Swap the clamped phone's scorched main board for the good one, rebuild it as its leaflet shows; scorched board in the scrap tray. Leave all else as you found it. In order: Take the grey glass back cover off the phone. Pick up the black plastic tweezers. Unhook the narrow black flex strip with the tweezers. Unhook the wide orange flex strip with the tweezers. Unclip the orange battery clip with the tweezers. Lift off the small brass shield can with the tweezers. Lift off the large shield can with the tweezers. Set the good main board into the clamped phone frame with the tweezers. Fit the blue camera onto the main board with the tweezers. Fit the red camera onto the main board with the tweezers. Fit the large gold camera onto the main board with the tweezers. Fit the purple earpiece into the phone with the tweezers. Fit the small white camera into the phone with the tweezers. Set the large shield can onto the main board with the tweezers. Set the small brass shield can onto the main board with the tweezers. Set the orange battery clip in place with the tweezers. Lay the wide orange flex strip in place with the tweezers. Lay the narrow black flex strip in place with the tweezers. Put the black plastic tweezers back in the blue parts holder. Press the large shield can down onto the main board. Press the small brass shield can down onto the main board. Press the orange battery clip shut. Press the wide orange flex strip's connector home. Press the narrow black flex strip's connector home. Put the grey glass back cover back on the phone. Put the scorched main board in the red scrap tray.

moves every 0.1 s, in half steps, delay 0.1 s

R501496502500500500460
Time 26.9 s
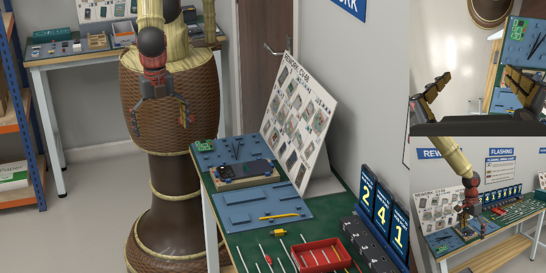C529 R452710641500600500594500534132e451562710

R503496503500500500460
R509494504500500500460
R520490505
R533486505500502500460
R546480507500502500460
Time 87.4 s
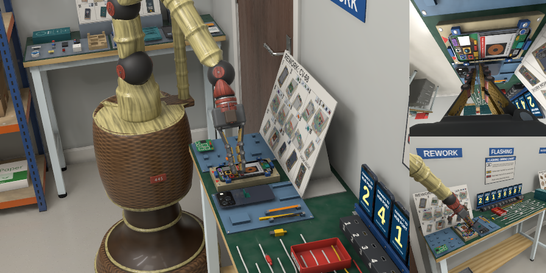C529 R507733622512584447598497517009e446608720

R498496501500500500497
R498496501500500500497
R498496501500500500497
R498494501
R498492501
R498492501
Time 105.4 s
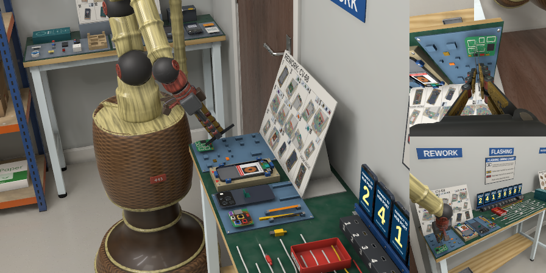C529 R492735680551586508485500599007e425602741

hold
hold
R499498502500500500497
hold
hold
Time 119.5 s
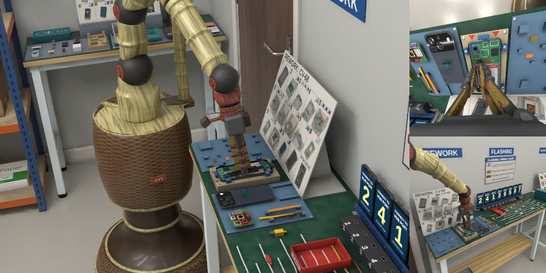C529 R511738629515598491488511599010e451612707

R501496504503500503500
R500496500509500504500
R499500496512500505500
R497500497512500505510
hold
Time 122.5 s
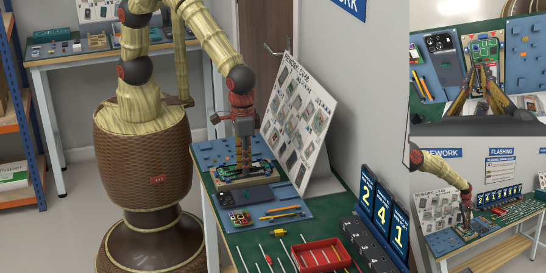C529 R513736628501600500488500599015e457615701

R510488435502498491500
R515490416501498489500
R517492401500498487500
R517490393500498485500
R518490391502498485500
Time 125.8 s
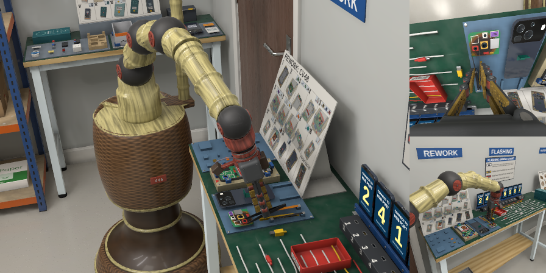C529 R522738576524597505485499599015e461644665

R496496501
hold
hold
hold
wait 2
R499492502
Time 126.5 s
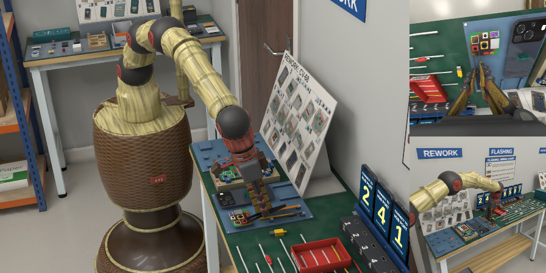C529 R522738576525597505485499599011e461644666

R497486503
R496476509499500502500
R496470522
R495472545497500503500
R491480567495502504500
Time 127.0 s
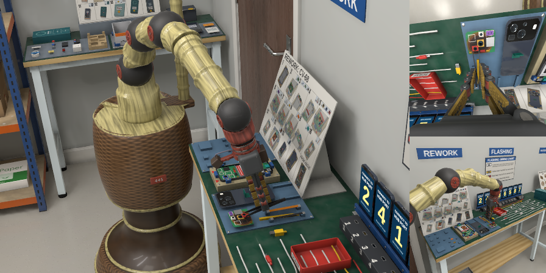C529 R522734579524597504485500599011e461641668

R489486584493502504500
R486492596493500506500
R486498600494500508500
R487500598494500508500
R487500598493500506500
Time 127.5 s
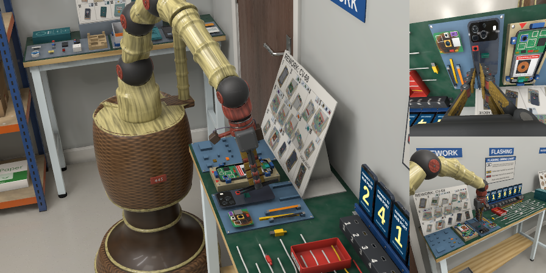C529 R519733603519598497486506599011e457623687

R488500595495500506500
R487500585495500506500
R489502570497500505500
R493504554499500504500
R493506540499500502500
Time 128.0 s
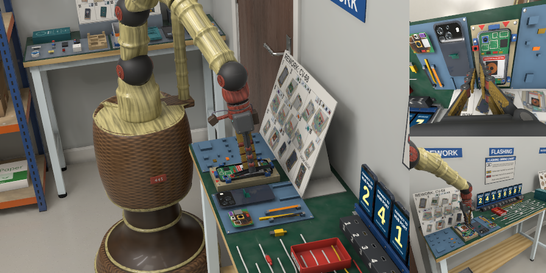C529 R516734627514599491486511598011e453612706

R496506522499500502500
R496504509
hold
hold
hold
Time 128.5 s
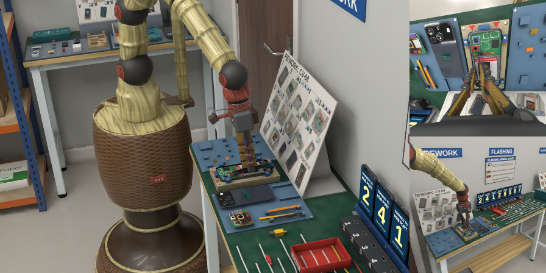C529 R516736630513599490485512598011e453612707

hold
R498498501
R498498501
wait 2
R499498502
R499502502
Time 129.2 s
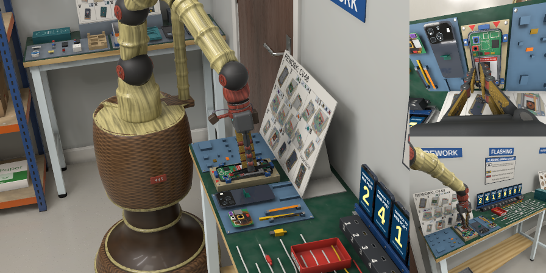C529 R516736630513599490485511598011e453612707

R499504502502498499500
hold
R499498504
R500498506
R499498504502500501500
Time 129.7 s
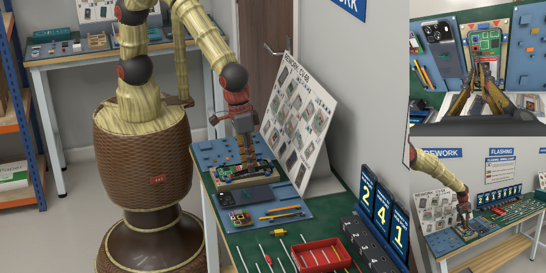C529 R517737630513599491485511598011e454612707

R500498500507500504500
R499500498512500505500
R499500496512500505510
hold
hold
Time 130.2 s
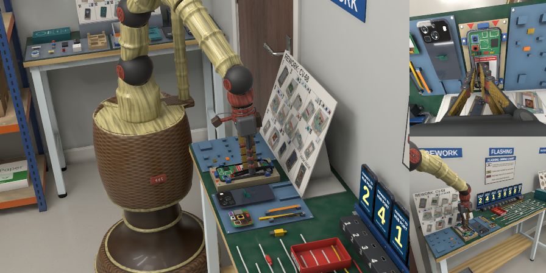C529 R517738630509600499484502599011e456615703

R497496503
hold
hold
hold
hold
hold
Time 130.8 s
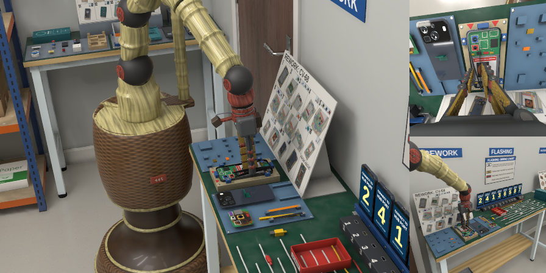C529 R517738630509600499484502599021e456615703

R498498501501500510500
R498500501503500518494
R500500500502500514500
hold
hold
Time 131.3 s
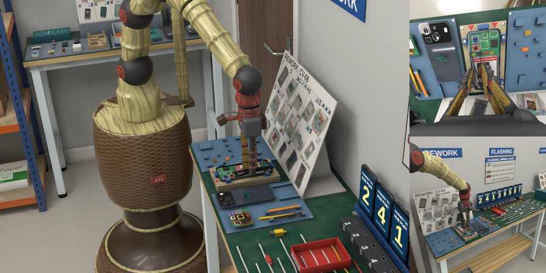C529 R517738630500600500484500599020e460617701

hold
hold
hold
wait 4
R498490501
R499484498
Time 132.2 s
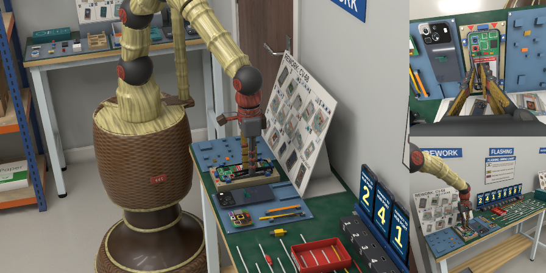C529 R517738630500600500484500599015e460617701

R499482482501500496500
R499484463500502494500
R501488439502502493500
R504490422502500491500
R504492407501500489500
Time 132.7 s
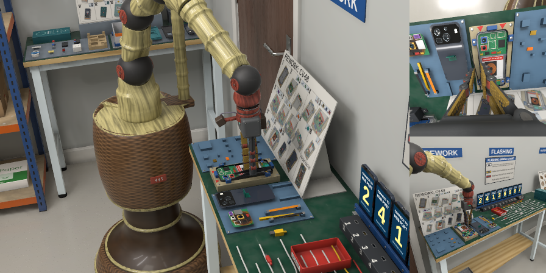C529 R518735622504600501485499599015e460618697

R504492401500500487500
R506492398500502487500
R504492401500502487500
R503496412499500490500
R501500427499500490500
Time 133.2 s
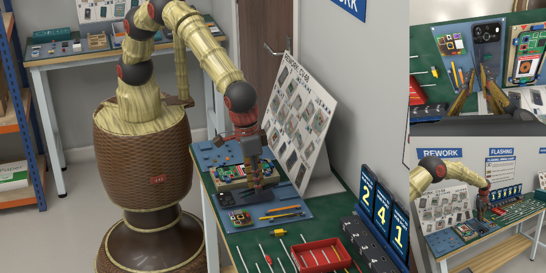C529 R520734593515599504486499599015e461633676

R501508448
R498512465498502494500
R499512484
R499506496
R498502501498500499500
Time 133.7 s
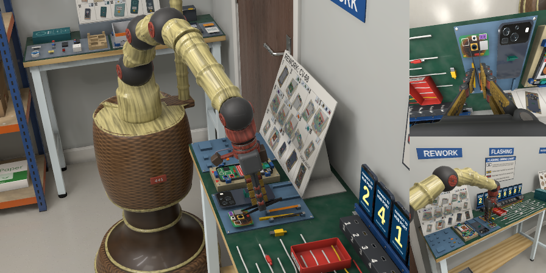C529 R520737582519598504486499599015e461639670

hold
hold
hold
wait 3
R497500503
R497502503
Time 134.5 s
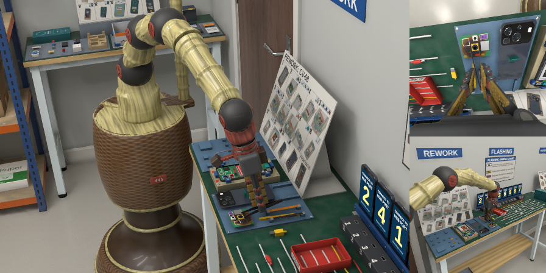C529 R520738581520598503486500599015e461639670

R499504502
R498502501
hold
hold
hold
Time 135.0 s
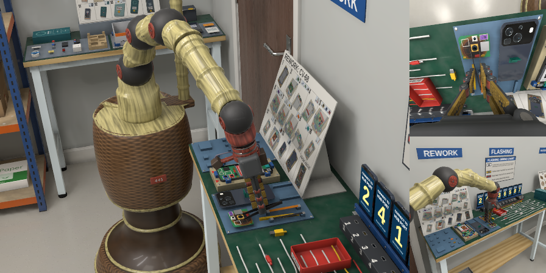C529 R520739581520598503486500599015e461640670

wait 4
R499496502502500499495
hold
R496496501500500500495
R496496501500500500504
hold
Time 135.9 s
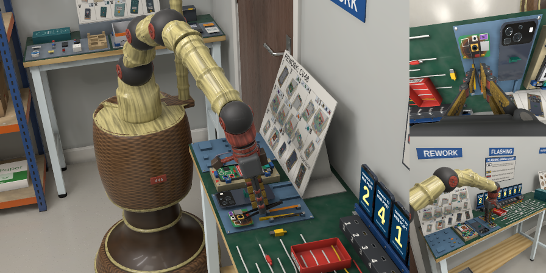C529 R520739581520598503486499599015e461640670

R499496502500500500507
hold
hold
hold
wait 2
R496492501
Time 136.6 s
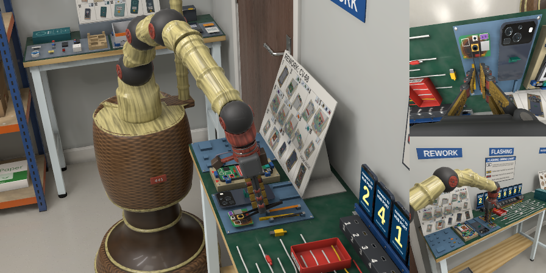C529 R520739582520598504486499599012e462640670

R497488503
R496476509498500501500
R496468522
R494470543496500501500
R490478565497500503500
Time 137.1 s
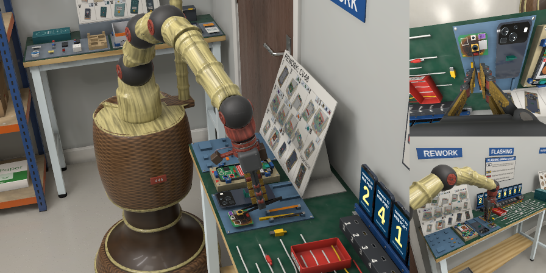C529 R520735584519598503486500599012e461636672

R489486584495500506500
R486492596495500506500
R486498602495502506500
R488500600495502506500
R487500598495500506500
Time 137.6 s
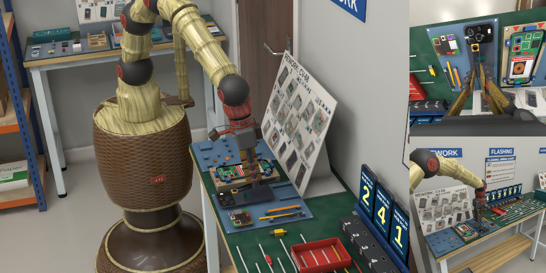C529 R518733606516599497487505599012e457621690

R486500594497500505500
R489498584497500503500
R490500572497500503500
R491502555
R493508540501500502500
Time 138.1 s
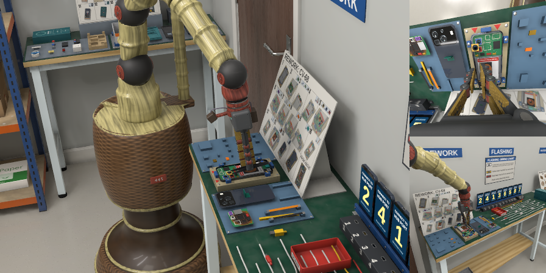C529 R515734630512599492487510599012e452611707

R496508522501500502500
R498506509
hold
hold
hold
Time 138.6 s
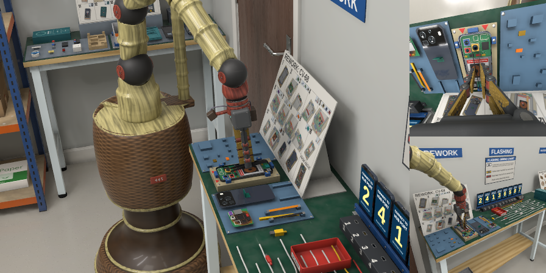C529 R515736635511599492487510599012e452611710

hold
hold
hold
R497500503500496500500
R497504503501492502500
R497504503
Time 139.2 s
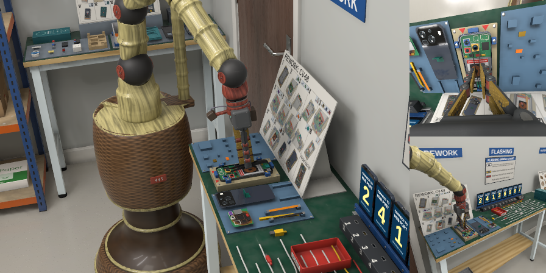C529 R514737635511599492485510598012e452611710

R498502501
R499500504
R500498506
R501496504502500501500
R499498502507500504500
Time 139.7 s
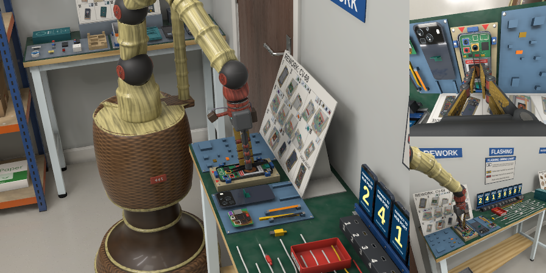C529 R515738636510599492483509598012e453611710

R499500498510500505500
R499498496509500504510
R498498499507500502509
hold
hold
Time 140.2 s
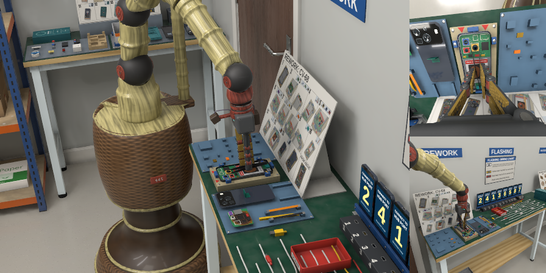C529 R515738635506600500483501599012e455613706

hold
hold
hold
hold
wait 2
R494498500500500506500
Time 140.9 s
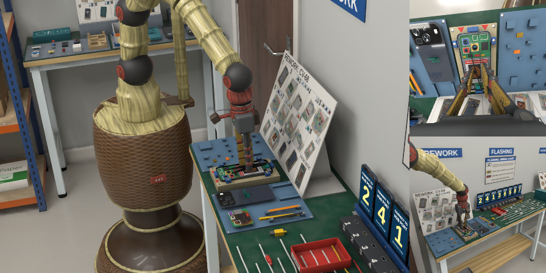C529 R515738635506600500483501599021e455613706

R491498498501500512494
R494498500501500510500
hold
hold
hold
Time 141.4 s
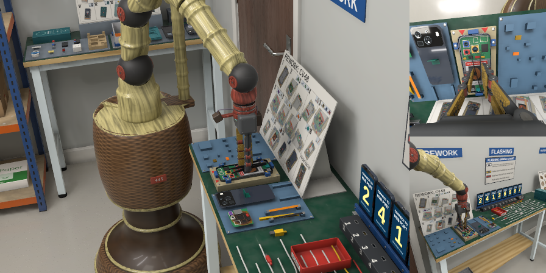C529 R514738635500600500483500599018e457614705

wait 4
R496496501
hold
hold
hold
R498490501
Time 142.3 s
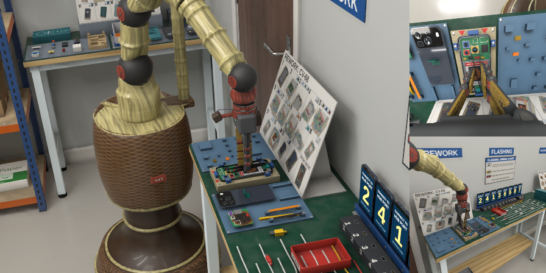C529 R514738635500600500483500599015e457614705

R498484499500502500495
R499480490499508498500
R498482480500516494500
R497484468502524491500
R495488456501528489500
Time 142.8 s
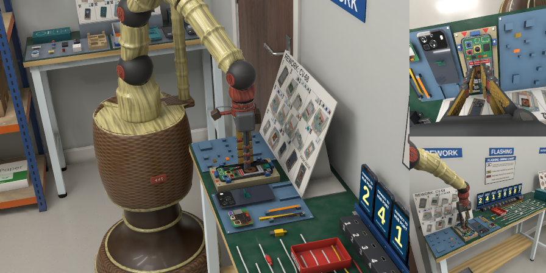C529 R514735632503600500492500600014e456613704

R496490445500534487500
R495490441499538488500
R492490438499540488500
R490490438496540487500
R488490439494540487500
